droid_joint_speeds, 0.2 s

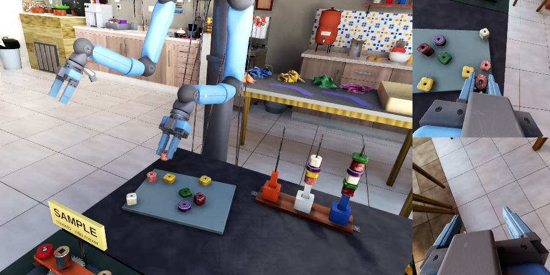R joints 0 17 99 0 -81 0, 651 -215 188, 58 0 -82, 0 -100 0, 94. L joints 6 -7 109 -6 -62 9, 525 287 93, 62 17 -77, 25 -97 0, 28. Torso joints 698. Base. Camera 1034 890 536, -69 -58 -43, -66 75 6

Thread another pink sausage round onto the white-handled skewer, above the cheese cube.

[0.00, 0.00, 0.00, 0.00, 0.00, 0.00, 0.00, 0.62, -0.02, 0.40, 0.45, -0.35, -0.69, 0.73, 0.000, 0.000, 0.000, 0.00]
